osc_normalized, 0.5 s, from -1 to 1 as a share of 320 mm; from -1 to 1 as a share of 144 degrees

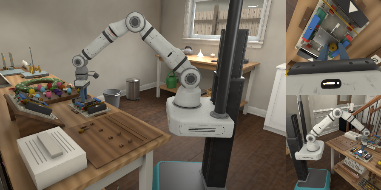R 663 -8 59, 0 0 -100, 1 100 0, 30. Base. Camera 257 1040 459, 5 -94 -33, -100 -6 0

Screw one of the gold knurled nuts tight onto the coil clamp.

[0.001, -0.002, 0.001, 0.001, 0.000, 0.446, 0.45, 0.000, 0.000, 0.000]
